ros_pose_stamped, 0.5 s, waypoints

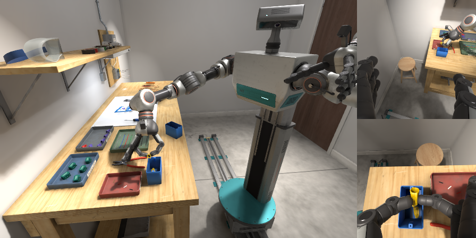R 775 81 118, 19 54 -82, 94 -33 0, 6, tips 0 -15 128, 23 91 139, 0 9 131, -23 83 143. L 353 366 415, 86 -12 -50, -19 -98 -9, 126, tips 0 76 145, 23 -74 147, 0 -74 147, -23 -74 147. Base. Camera 908 616 543, -40 -80 -44, -89 46 -2
right_pose: {position: {x: 0.7748, y: 0.0814, z: 0.1184}, orientation: {x: -0.778, y: -0.552, z: -0.244, w: 0.174}}
right_gripper: {position: 0.0058}
right_thumb: {thumb_x: 0.0000, thumb_y: -0.0147, thumb_z: 0.1283}
right_index: {index_x: 0.0230, index_y: 0.0912, index_z: 0.1386}
right_middle: {middle_x: 0.0000, middle_y: 0.0088, middle_z: 0.1312}
right_ring: {ring_x: -0.0230, ring_y: 0.0828, ring_z: 0.1429}
left_pose: {position: {x: 0.3526, y: 0.3655, z: 0.4145}, orientation: {x: 0.859, y: -0.105, z: 0.501, w: 0.009}}
left_gripper: {position: 0.1261}
left_thumb: {thumb_x: 0.0000, thumb_y: 0.0758, thumb_z: 0.1449}
left_index: {index_x: 0.0230, index_y: -0.0741, index_z: 0.1465}
left_middle: {middle_x: 0.0000, middle_y: -0.0741, middle_z: 0.1465}
left_ring: {ring_x: -0.0230, ring_y: -0.0741, ring_z: 0.1465}
base: {forward: 0.0000, left: 0.0000, turn_left: 0.000}

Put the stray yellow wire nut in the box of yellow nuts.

right_pose: {position: {x: 0.7731, y: 0.0806, z: 0.0732}, orientation: {x: -0.779, y: -0.550, z: -0.245, w: 0.172}}
right_gripper: {position: 0.0000}
right_thumb: {thumb_x: 0.0000, thumb_y: -0.0116, thumb_z: 0.1265}
right_index: {index_x: 0.0230, index_y: 0.0924, index_z: 0.1380}
right_middle: {middle_x: 0.0000, middle_y: 0.0038, middle_z: 0.1286}
right_ring: {ring_x: -0.0230, ring_y: 0.0830, ring_z: 0.1428}
left_pose: {position: {x: 0.3534, y: 0.3650, z: 0.4146}, orientation: {x: 0.859, y: -0.106, z: 0.501, w: 0.008}}
base: {forward: -0.0001, left: 0.0000, turn_left: 0.000}
